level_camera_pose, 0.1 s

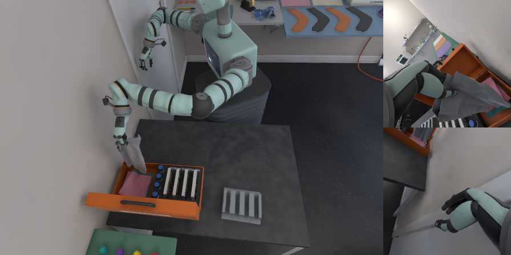R -312 788 1022, 0 100 0, -68 0 -74, 24, tips 13 21 105, 18 57 105, 4 58 105. L -316 698 457, -1 99 -10, 6 10 99, 0, tips 14 -30 106, 18 -42 105, 5 -39 106. Base. Camera 1010, -6 80 59, 100 8 0
R422697505500600500432500426024t500500500i500500500m500500500 L421675364499599490506510599000t500500500i500500500m500500500 B500500500

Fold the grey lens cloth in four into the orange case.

Rm500501500 L421674364499599490506510599000t502475490i498514494m499508495
